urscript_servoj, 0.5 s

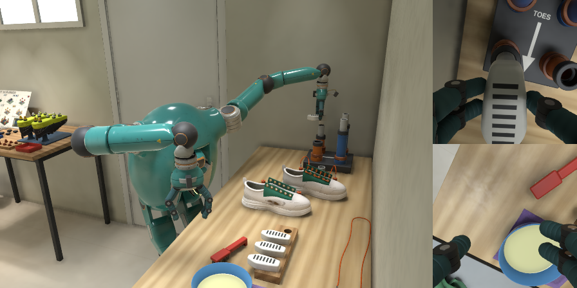R joints 121 72 -80 91 107 -95 -21, 541 -237 205, 0 1 -100, 39 92 1, 64, tips 0 -41 146, 12 40 147, -12 40 147. L joints 101 136 -86 60 -72 100 -98, 144 772 244, 0 0 -100, 69 -72 0, 34, tips 0 26 145, 12 -24 147, -12 -26 147. Torso joints 406. Base. Camera 1313 -644 710, -79 52 -32, 56 83 -3
servoj([2.1053, 1.2480, -1.3962, 1.5841, 1.8607, -1.6502, -0.3623]) # right
rq_move(125) # right
set_thumb([0.000, -0.041, 0.146]) # right
set_index([0.012, 0.040, 0.147]) # right
set_middle([-0.012, 0.040, 0.147]) # right
servoj([1.7592, 2.3802, -1.5046, 1.0420, -1.2559, 1.7434, -1.7142]) # left
rq_move(186) # left
set_thumb([0.000, 0.026, 0.145]) # left
set_index([0.012, -0.024, 0.147]) # left
set_middle([-0.012, -0.026, 0.147]) # left
set_torso([0.406])
set_base([0.000, 0.000, 0.0000])

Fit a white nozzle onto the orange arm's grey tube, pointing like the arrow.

rq_move(124) # right
servoj([1.7827, 2.4084, -1.4597, 1.0500, -1.2973, 1.7977, -1.9053]) # left
rq_move(217) # left
set_thumb([0.000, 0.013, 0.141]) # left
set_index([0.012, -0.014, 0.144]) # left
set_middle([-0.012, -0.014, 0.144]) # left
